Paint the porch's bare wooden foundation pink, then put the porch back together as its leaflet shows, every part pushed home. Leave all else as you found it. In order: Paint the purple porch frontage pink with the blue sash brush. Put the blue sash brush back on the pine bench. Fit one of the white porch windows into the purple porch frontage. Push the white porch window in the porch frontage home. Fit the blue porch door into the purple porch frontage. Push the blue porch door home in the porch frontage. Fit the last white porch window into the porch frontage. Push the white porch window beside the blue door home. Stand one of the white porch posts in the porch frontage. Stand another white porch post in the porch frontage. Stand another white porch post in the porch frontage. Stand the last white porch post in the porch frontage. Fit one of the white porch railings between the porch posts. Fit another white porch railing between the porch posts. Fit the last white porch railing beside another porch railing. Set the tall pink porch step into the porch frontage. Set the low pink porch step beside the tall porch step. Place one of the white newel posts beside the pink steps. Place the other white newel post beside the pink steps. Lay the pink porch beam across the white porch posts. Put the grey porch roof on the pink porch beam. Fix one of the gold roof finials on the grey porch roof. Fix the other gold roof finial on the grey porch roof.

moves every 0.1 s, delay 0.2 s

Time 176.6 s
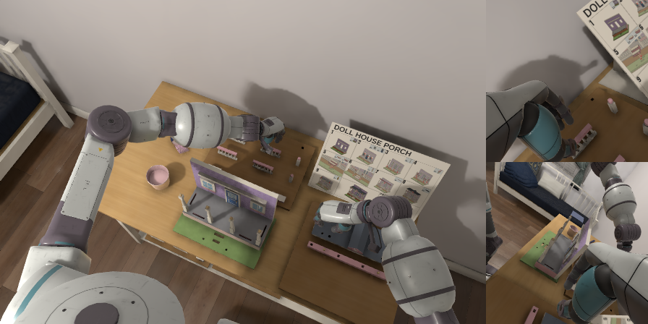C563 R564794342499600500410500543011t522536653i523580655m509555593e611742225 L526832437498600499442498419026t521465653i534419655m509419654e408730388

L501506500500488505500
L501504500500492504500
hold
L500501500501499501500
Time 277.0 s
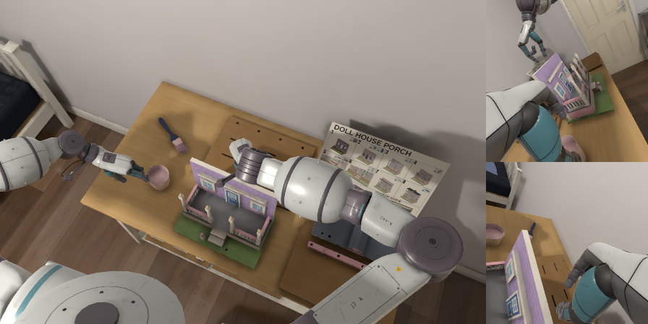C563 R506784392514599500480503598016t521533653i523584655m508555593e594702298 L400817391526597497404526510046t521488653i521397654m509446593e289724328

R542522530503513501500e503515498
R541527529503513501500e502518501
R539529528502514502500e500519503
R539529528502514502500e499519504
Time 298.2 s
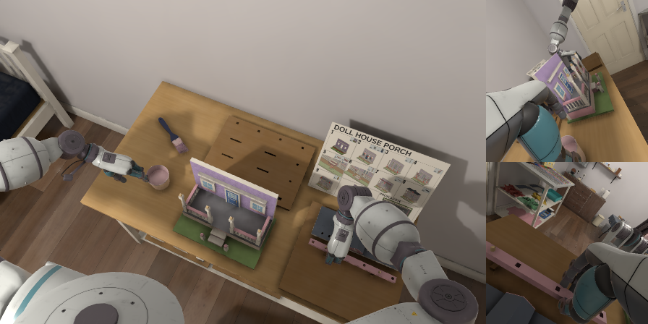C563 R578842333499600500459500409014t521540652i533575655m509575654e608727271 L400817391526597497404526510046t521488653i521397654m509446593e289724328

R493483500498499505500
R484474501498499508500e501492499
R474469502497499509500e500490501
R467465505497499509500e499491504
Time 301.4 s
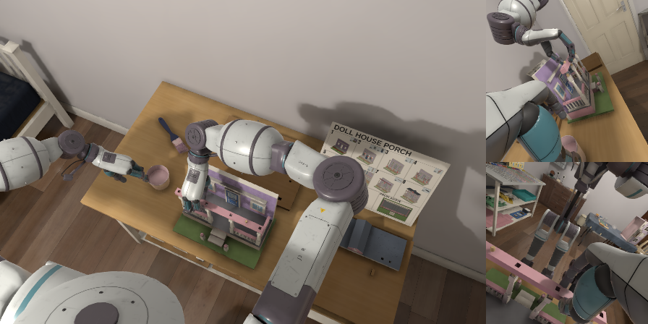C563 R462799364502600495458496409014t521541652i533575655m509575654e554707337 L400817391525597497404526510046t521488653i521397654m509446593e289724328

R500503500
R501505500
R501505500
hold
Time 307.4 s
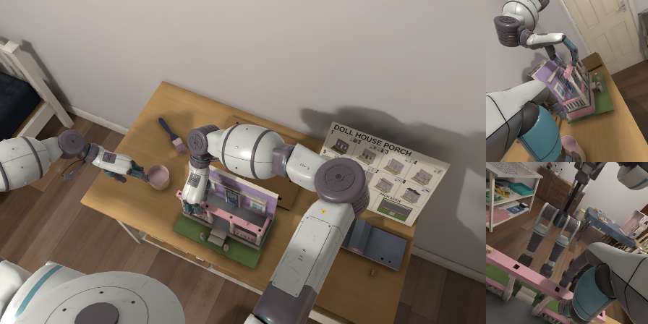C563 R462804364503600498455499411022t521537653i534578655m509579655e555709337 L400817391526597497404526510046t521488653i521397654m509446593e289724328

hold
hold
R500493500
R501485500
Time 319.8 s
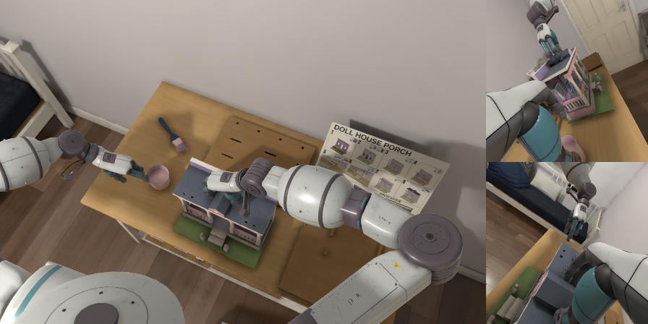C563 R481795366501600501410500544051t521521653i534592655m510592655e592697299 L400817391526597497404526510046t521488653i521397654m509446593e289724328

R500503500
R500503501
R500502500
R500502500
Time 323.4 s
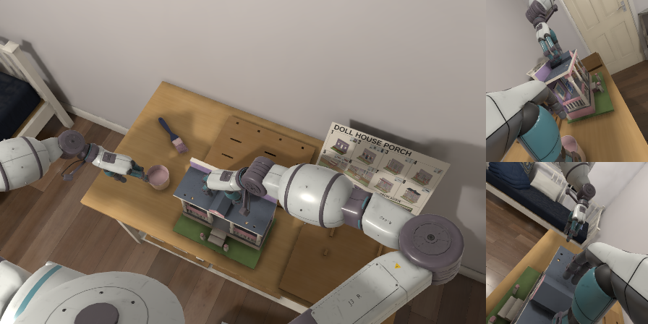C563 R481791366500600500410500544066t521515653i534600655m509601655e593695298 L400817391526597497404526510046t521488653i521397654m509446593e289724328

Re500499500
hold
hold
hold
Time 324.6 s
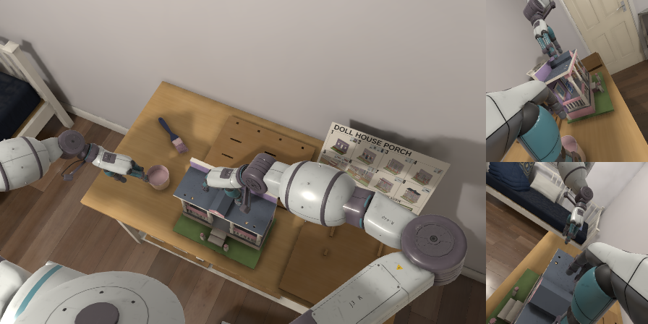C563 R481789366500600500410500544075t521495654i526622655m507558615e593694297 L400817391526597497404526510046t521488653i521397654m509446593e289724328

Rm500500495
Rm500501495
Rt500499500
hold
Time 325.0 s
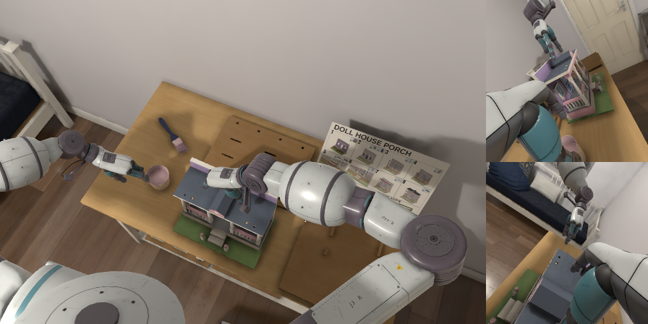C563 R481789366500600500410500544085t521487652i522629653m508554594e593694297 L400817391526597497404526510046t521488653i521397654m509446593e289724328

hold
hold
hold
hold
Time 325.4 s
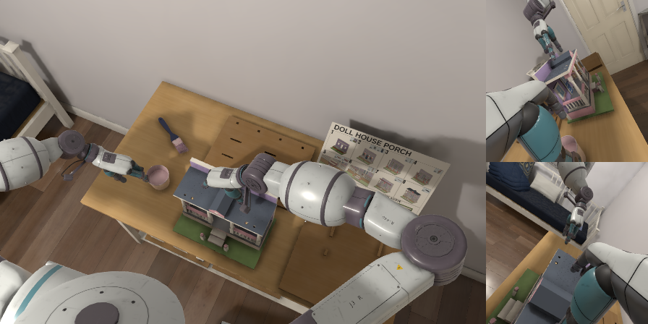C563 R481789366500600500410500544086t521486652i522629653m508555593e593694297 L400817391526597497404526510046t521488653i521397654m509446593e289724328

hold
hold
hold
hold
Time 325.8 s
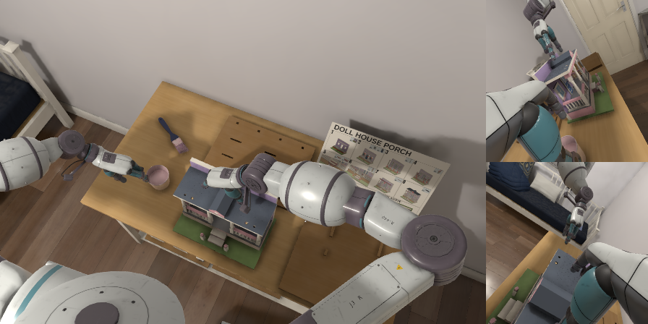C563 R481789366500600500410500544086t521486652i522629653m508555593e593694297 L400817391526597497404526510046t521488653i521397654m509446593e289724328

hold
R503493505t500507502i500498501
R508487512t500511502i500495502
R516483524499500500500t500513501i500492501
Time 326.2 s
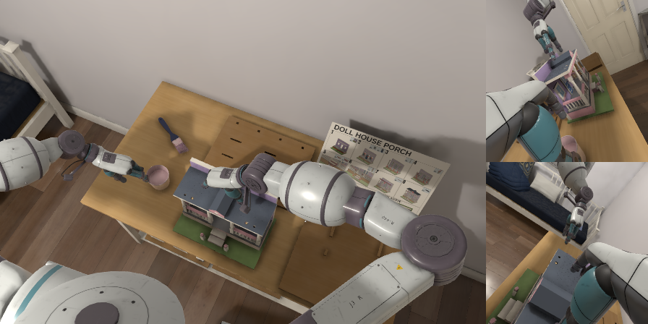C563 R481788367500600500410500544084t521487652i522629653m508555593e593694297 L400817391526597497404526510046t521488653i521397654m509446593e289724328

R522483534499499500500t500511500i500490501
R525488541499496501500t500510500i500491500e500516505
R526498543499493502500t500510500i500493499e497521511
R523514539500491502500t500510500i500493499
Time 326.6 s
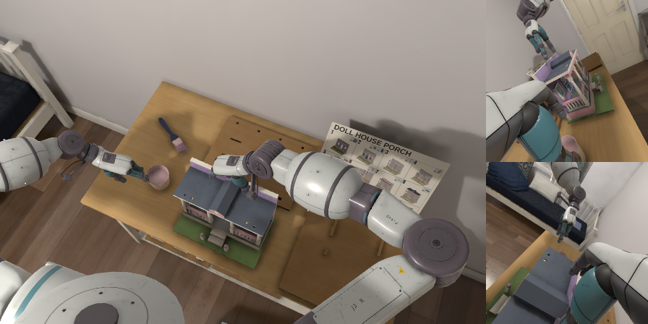C563 R488782378500600499409500542064t521502653i522617656m508555593e594698297 L400817391526597497404526510046t521488653i521397654m509446593e289724328

R520530531500490502500t500511500i500492500
R516542522501489501500t500510500i500491500e494538515
R515548516501489501500t500509500i500490500e493537513
R514551511501489501500t500508500i500490500e493538511
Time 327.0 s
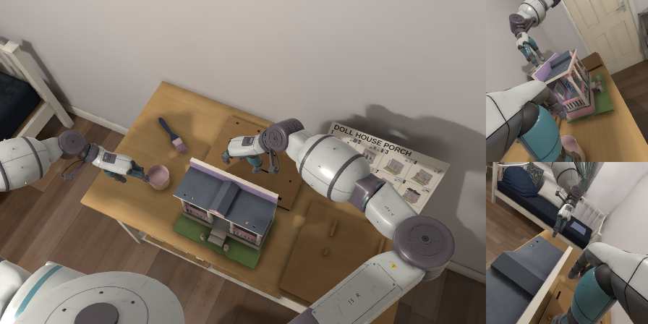C563 R498790393496600498404497529046t521515654i522606655m508555593e591713304 L400817391525597497404526510046t521488653i521397654m509446593e289724328

R513552508502490501500t500508500i500490500e492537509
R512553507501491501500t500509500i500490500e491536508
R512552506501491501500t500509500i501489500e489534508
R511551505501492501500t500503500i501494500e489533508
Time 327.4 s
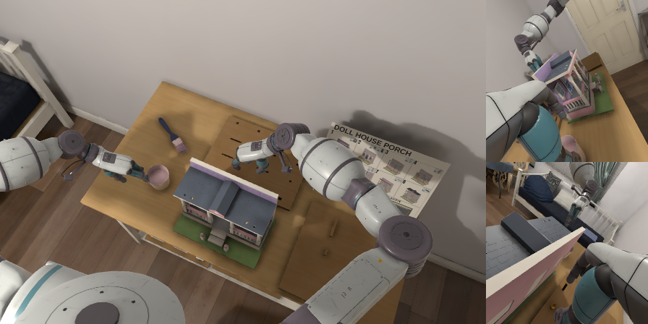C563 R503812398494600499401495513029t521525654i522594655m508555593e588729308 L400817391526597497404526510046t521488653i521397654m509446593e289724328

R510546504501493501500t500503500i501494500e489529507
R505535502501494500500t500501499i500496499e490522506
R502523501501496500500t501507498i501491498m500500498e493513504
R501510501t500502500i500499500m500500501e497505502
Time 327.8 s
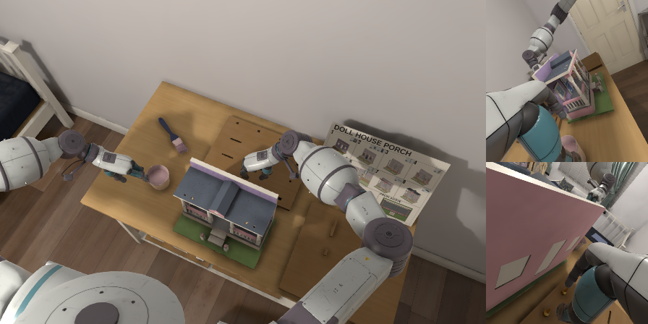C563 R508833400492600498400492502018t521531654i523584655m508554593e583742311 L400817391525597497404526510046t521488653i521397654m509446593e289724328

Rt500504500i500496500m500500499
Rt500509498i501492498m500500496
Rt500499500i500501500m500500501
R500502500i499506501m500500502
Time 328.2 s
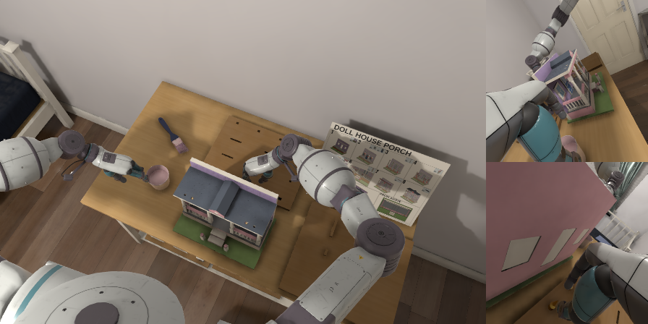C563 R508837400492600499400492499010t522536653i523579654m508554592e583743311 L400817391526597497404526510046t521488653i521397654m509446593e289724328

R500509500
R500516500t500499501i500501501
R500521500i500499500
R500523500t500505499i500495499m500500498
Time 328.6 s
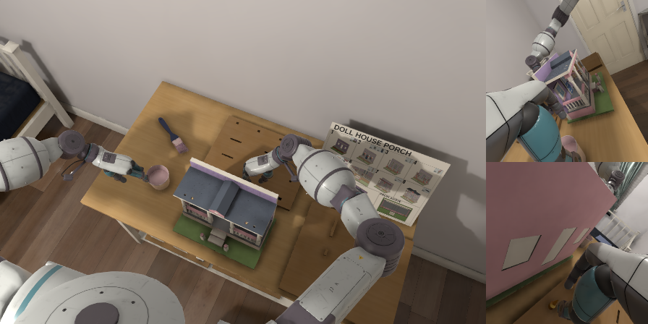C563 R508840400492600499400492499014t522534653i523582655m508555593e582746312 L400817391526597497404526510046t521488653i521397654m509446593e289724328

R500520500t500502500i500498500m500500501e495509502
R500514500t500502500i500499500m500500501
R500507501t500504499i500497499m500500498
Rt499500500i500499500m500500501
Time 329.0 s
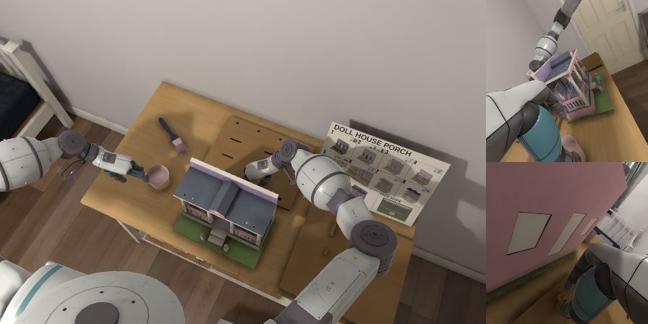C563 R508848400492600499400492499009t522537653i523579655m508554592e580750313 L400817391525597497404526510046t521488653i521397654m509446593e289724328

Rt500501500i500499500m500500501
Rt500502500i500498500m500500498
Rt500501500i500499500m500500501
Rt500503501i500497501m500500501
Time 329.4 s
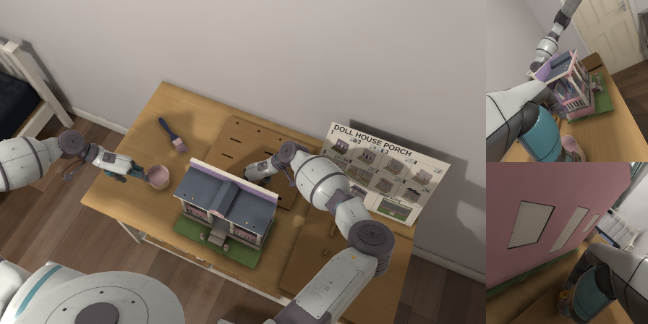C563 R508849400492600499400492499006t521539653i524577654m508554592e579750313 L400817391526597497404526510046t521488653i521397654m509446593e289724328

Ri500497501
Rt500504500i501495500
Rt500506500i501493500
Ri501494500
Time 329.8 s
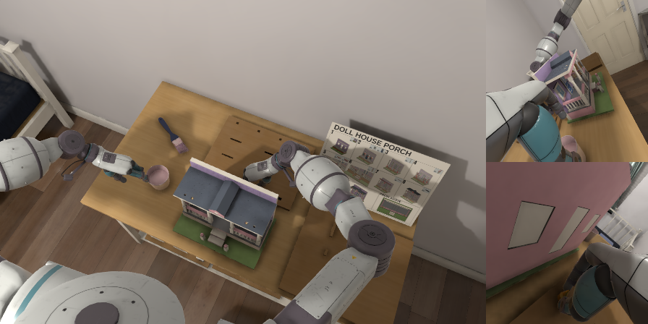C563 R508849400492600499400492499001t522542654i524573655m508554593e579751313 L400817391526597497404526510046t521488653i521397654m509446593e289724328

Rt500501499i500498499
Rt501504498i501495498m500500498
Rt501506497i501494497m500499496
Rt501507498
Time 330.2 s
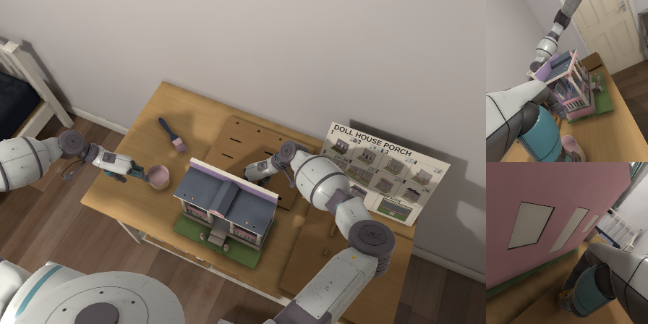C563 R508849400492600499400492499000t521544654i524571655m508554593e579751313 L400817391526597497404526510046t521488653i521397654m509446593e289724328

R500497500i501494498m500500496
R500496500t500506499m500500496
R500497500m500500496
Rm500500496
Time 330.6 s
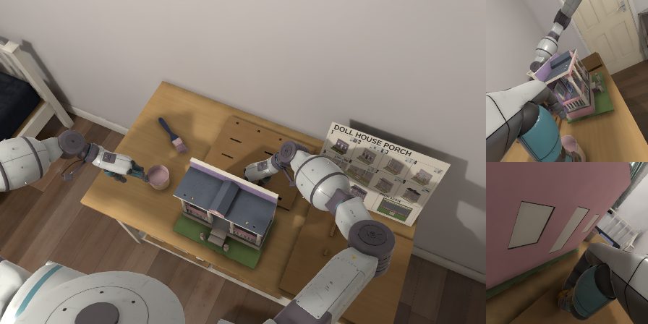C563 R508848400492600499400492499000t522545653i524571655m509554588e580750312 L400817391526597497404526510046t521488653i521397654m509446593e289724328

hold
Rm500501497
R500499500
R500493500
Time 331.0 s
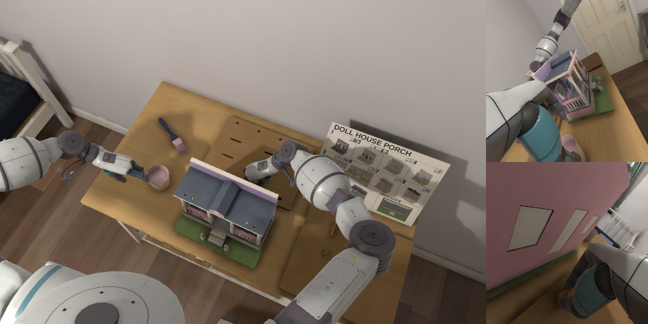C563 R508848400492600499400492499000t521545653i524571655m509554583e580750312 L400817391526597497404526510046t521488653i521397654m509446593e289724328

R500486499
R500477498
R500468495e510479495
R503458493e514472492
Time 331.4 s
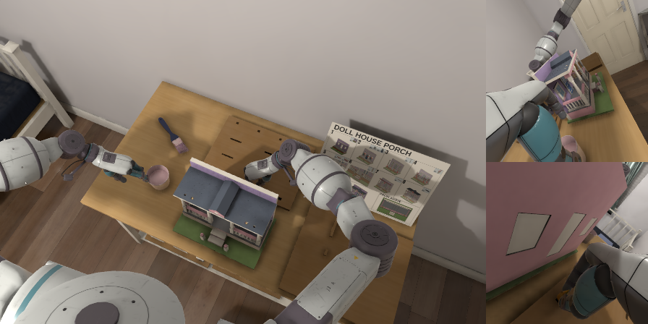C563 R508844400492600499400492499000t521545653i524571655m509555582e581747311 L400817391526597497404526510046t521488653i521397654m509446593e289724328

R504451490e516470489
R505450487e516473487
R505449487499499500500e515473486
R507449487e514473486
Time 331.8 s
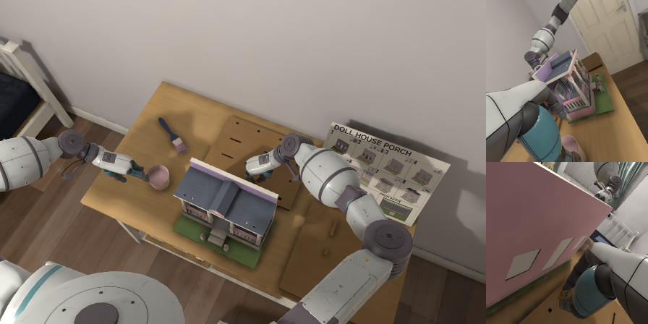C563 R510823396493600500400493499000t521545653i524571655m509555582e588735306 L400817391526597497404526510046t521488653i521397654m509446593e289724328

R507450487498500500500e513474485
R508449486e513475484
R509449485e512475482
R509451481e513477480
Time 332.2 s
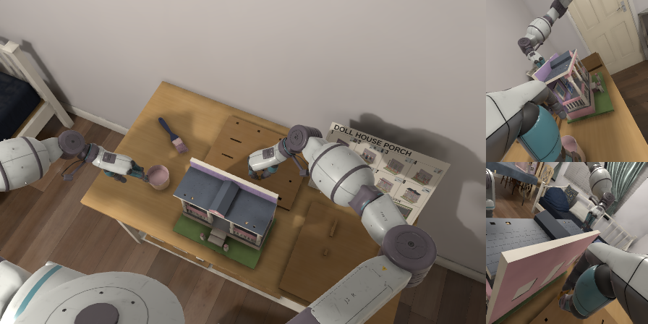C563 R513801390493600499400493499000t521545653i524571655m509555582e594723300 L400817391526597497404526510046t521488653i521397654m509446593e289724328

R508453478e513478477
R505463470e514483473
R501470464499501500500e515485469
R495484456e515491467
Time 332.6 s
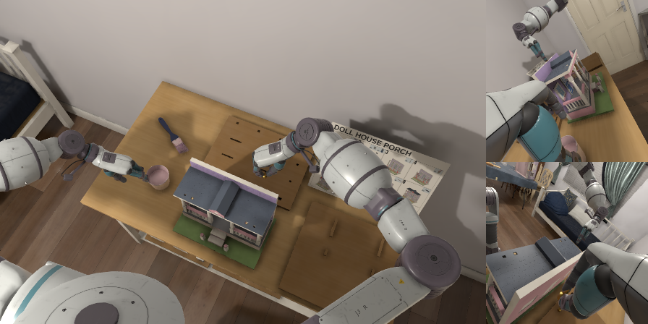C563 R516783382493600499400493499000t521545653i524571655m509555582e600714289 L400817391526597497404526510046t521488653i521397654m509446593e289723328

R490498451e514497467
R486509451500500500500e512502469
R484517454t502505498m500500499e510505473
R484523459499501500500
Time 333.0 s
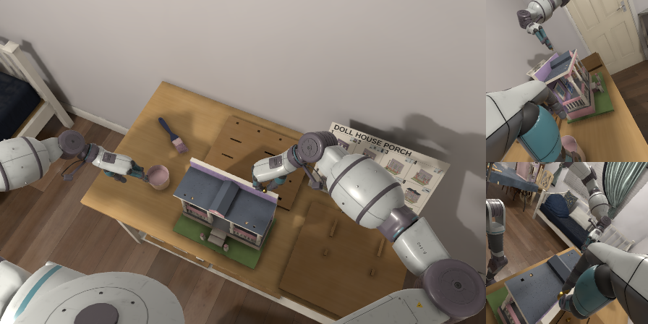C563 R513778362494600499400494500000t521545653i524571655m509555582e606712275 L400817391526597497404526510046t521488653i521397654m509446593e289723328

R486525466499501500500
R490523478500500500500
R495517489
R498510496500500500500
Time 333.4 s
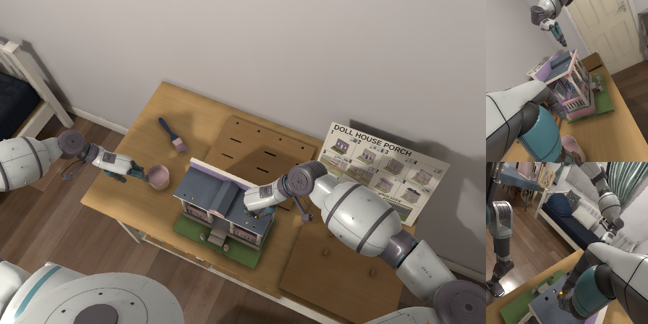C563 R506789345495600499400495501000t522545653i525570655m509555581e609716268 L400817391526597497404526510046t521488653i521397654m509446593e289723328

hold
R500500500
hold
R500501500
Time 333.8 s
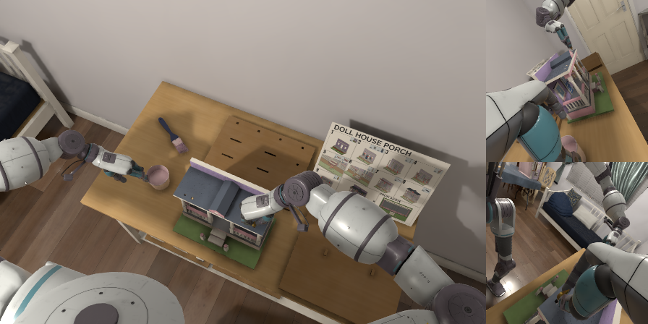C563 R506791344495600499400495501000t522545653i525570655m509555581e609717267 L400817391526597497404526510046t521488653i521397654m509446593e289723328

R501503501
R501505501501500501500
R501505501e501500498
R500504500
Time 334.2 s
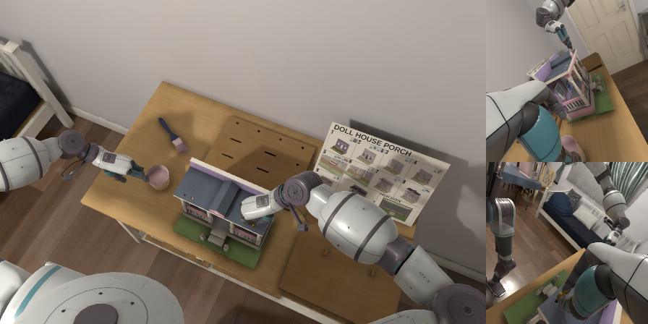C563 R506792345495600499400495501000t522545653i525570655m509555581e609717267 L400817391526597497404526510046t521488653i521397654m509446593e289723328

R500503500
R500503500
R500503501
R500503500
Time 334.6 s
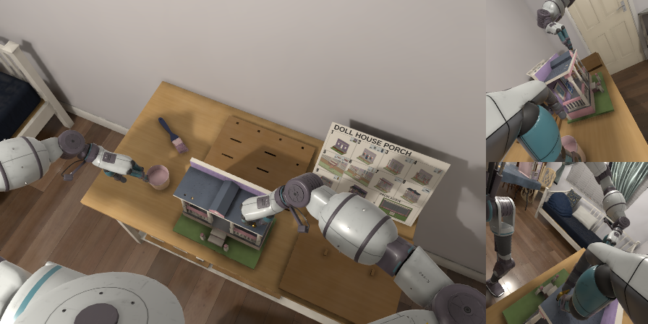C563 R506794345494600500400494501000t522545653i525570655m509555581e609717267 L400817391526597497404526510046t521488653i521397654m509446593e289723328

R500502500
hold
hold
hold
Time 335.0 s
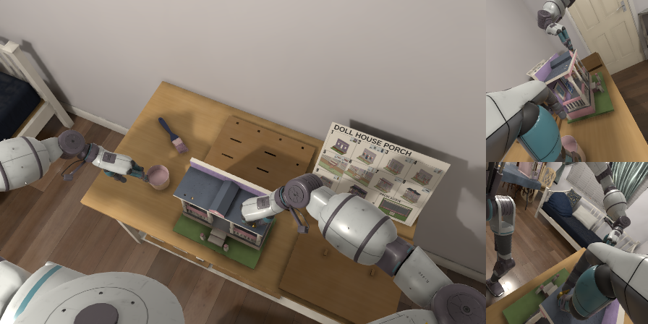C563 R506795345494600500400494501000t522545653i525570655m509555581e609718267 L400817391526597497404526510046t521488653i521397654m509446593e289723328

R500503500501500500500
R500505500502500500500
R500505499
R500504500t500504499i500496499
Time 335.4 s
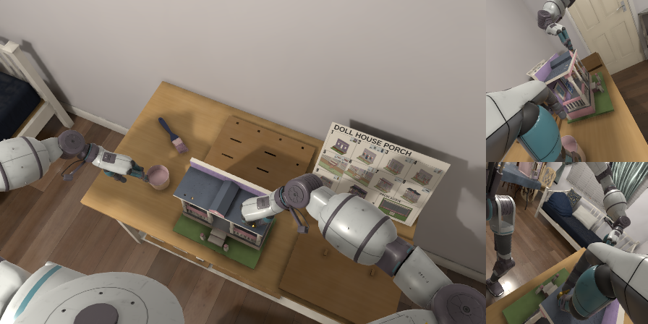C563 R506796345494600501400494501000t522545653i525570655m509555581e609718267 L400817391526597497404526510046t521488653i521397654m509446593e289723328

R500502500t500501500i500499500
Rt500499500i500501500
hold
Rt500499500i500501500
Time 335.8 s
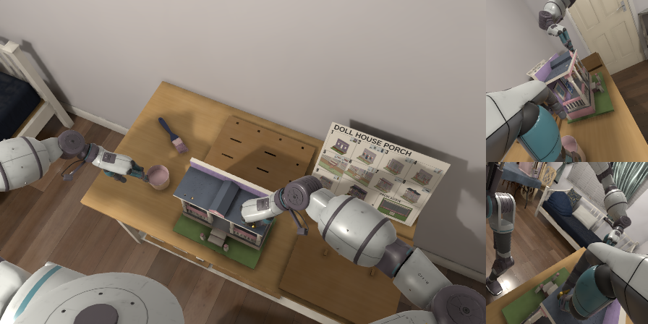C563 R506797345494600502400494501000t522544653i524571655m509555581e609719267 L400817391526597497404526510046t521488653i521397654m509446593e289723328

Rt500499500i500501500
Rt501497500i500503500
Rt500494500i499506500m500500503
Rt500494500i499507499m500499506
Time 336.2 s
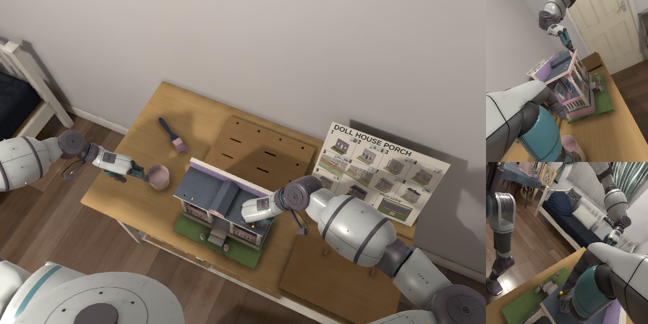C563 R506797345494600502400494501002t522542653i524573655m509555581e609719267 L400817391526597497404526510046t521488653i521397654m509446593e289723328

Rt499497500i499504500m500500504
Ri500501500m500500503
Rt500501500m500500503
Ri500499500
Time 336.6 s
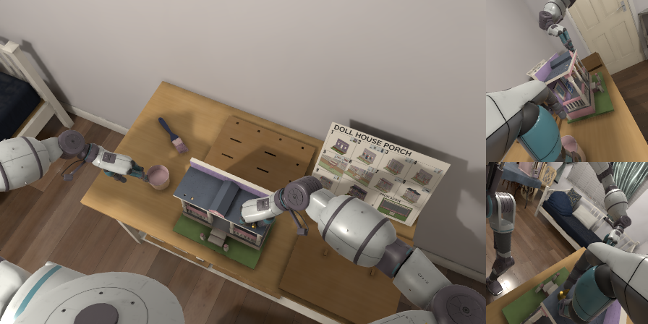C563 R506797345494600502400494501010t521537653i523579655m509554586e609719267 L400817391526597497404526510046t521488653i521397654m509446593e289723328

Rm500500503
Rm500500503
R500499500
R500492500m500500503
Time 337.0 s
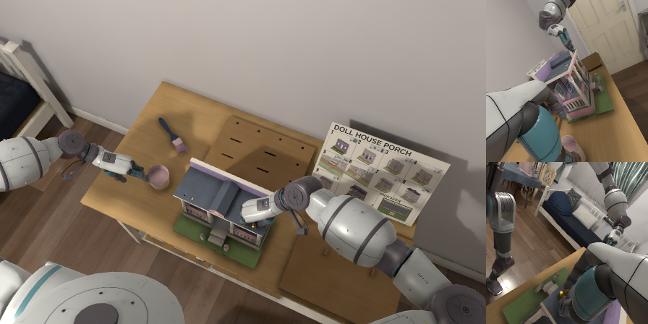C563 R506797345494600502400494501008t521538653i523579655m509554590e609719267 L400817391526597497404526510046t521488653i521397654m509446593e289723328

R500485500
R500481502501499501500
R500480505501498501500e500491501
R500478516501496502500e497491511
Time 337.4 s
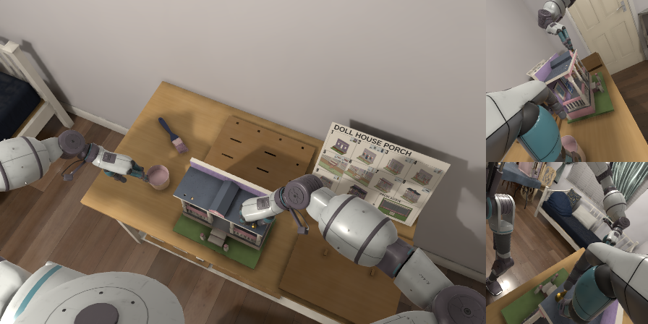C563 R506793345494600502400494501008t521538653i523579655m509554593e609717266 L400817391526597497404526510046t521488653i521397654m509446593e289723328

R499477530502494502500t500497500i500502500e493494523
R498481543502493502500t500496500i499504500e489497534
R498485550502493502500e485499541
R498491553502493502500e482501543
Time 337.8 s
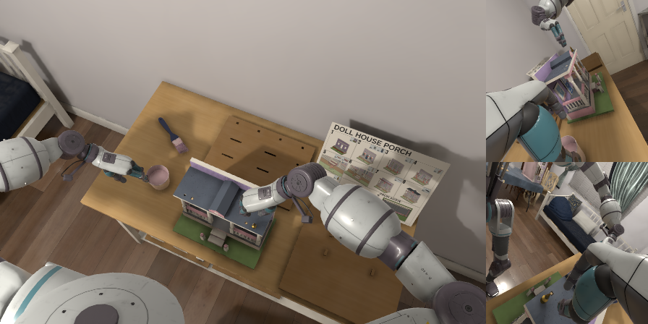C563 R506783354491599504401491494010t521536653i523579655m509554593e606715275 L400817391525597497404526510046t521488653i521397654m509446593e289724328

R498498554501493501500e479504545
R498507553501492500500e476508546
R496517551502492500500e474512545
R494526547502492500500e472515542
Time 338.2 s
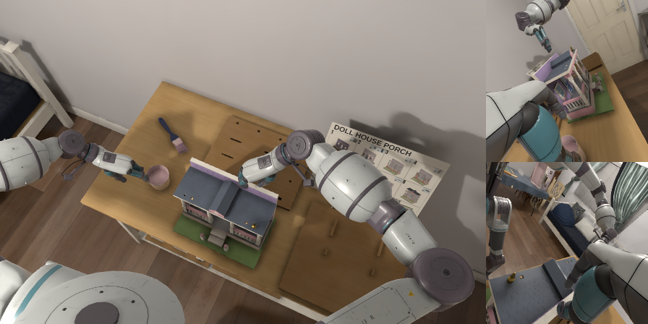C563 R505781379487599505403488481014t521534653i523582655m509554593e598716294 L400817391525597497404526510046t521488653i521397654m509446593e289724328

R493533542501493499500e471518540
R492540535500493498500e470521537
R490546529500493498500e470523534
R488548524501493498500e470523530
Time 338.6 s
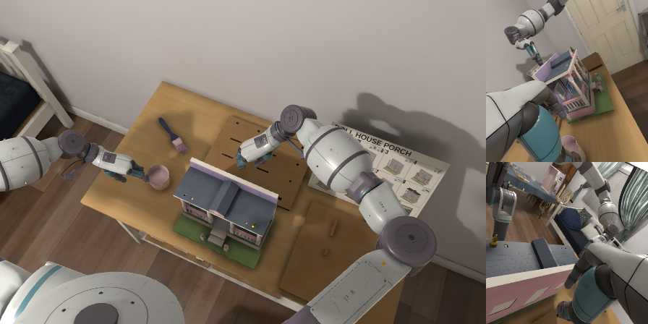C563 R502791396486599504405488471014t521534653i523582655m509554593e585725312 L400817391525597497404526510046t521488653i521397654m509446593e289724328

R487551519500493497500e469525527
R486552513499493497500e469525525
R484552509499493497500e468525522
R484550506499493496500e468524520
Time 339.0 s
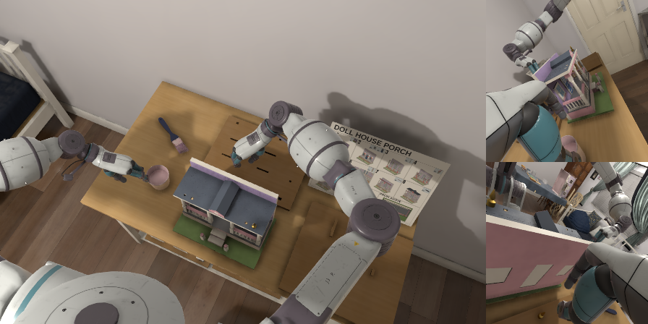C563 R496815406488599501409489460014t521534653i523582655m509554593e571735325 L400817391525597497404526510046t521488653i521397654m509446593e289724328

R486545503498493496500e469521518
R490535500498494497500
R494524500499496497500
R498511500499498498500
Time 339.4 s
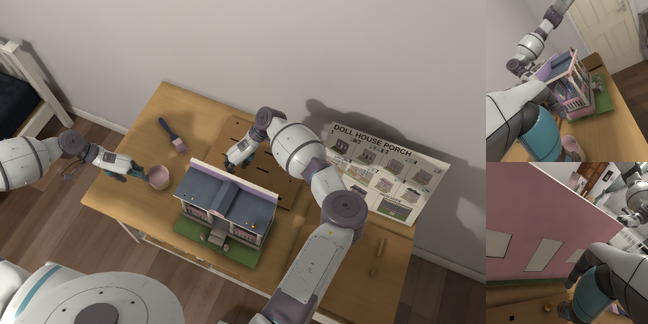C563 R490834408492600496413491451014t521534653i523582655m509554593e558745332 L400817391525597497404526510046t521488653i521397654m509446593e289724328

hold
hold
hold
R500508500
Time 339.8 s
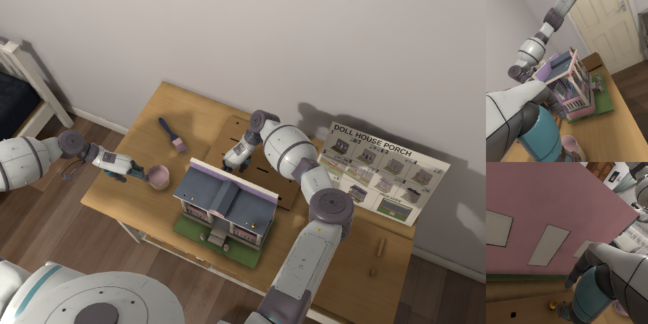C563 R490837408494600495414492449014t521534653i523582655m509554593e556747333 L400817391526597497404526510046t521488653i521397654m509446593e289724328

R500517501t500501500i500498500
R500523500i500499500e493511502
R500523500t501504499i501496499m500500498e493510501
R500519500t500501500i500499500m499500500e493509501
